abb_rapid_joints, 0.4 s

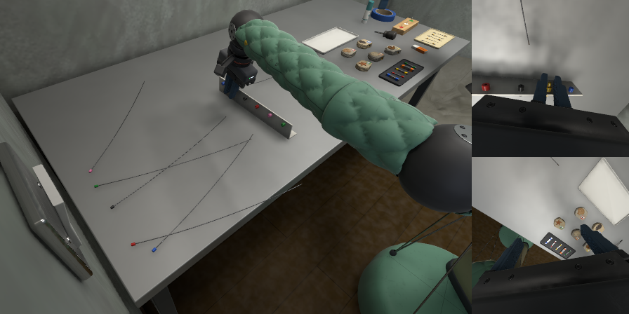R joints 35 128 -27 124 122 -84 12, 415 -612 253, 0 0 -100, 0 -100 0, 110. L joints 96 -14 -95 53 94 -74 106, 857 -413 46, 16 -20 -97, 60 -75 26, 13. Torso joints 517. Camera 901 302 534, -7 -68 -73, -100 5 5
T_ROB_R: MoveAbsJ [35.5,127.7,-27.0,124.1,122.4,-84.5,12.4], vmax, fine, tool0;
T_ROB_R: g_MoveTo 110.0;
T_ROB_L: MoveAbsJ [95.6,-13.6,-94.7,53.4,93.7,-73.7,106.1], vmax, fine, tool0;
T_ROB_L: g_MoveTo 12.9;
Set_torso [516.7];

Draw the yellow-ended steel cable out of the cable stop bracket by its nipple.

T_ROB_L: MoveAbsJ [95.5,-13.4,-94.6,53.0,93.7,-73.8,105.6], vmax, fine, tool0;
T_ROB_L: g_MoveTo 0.0;
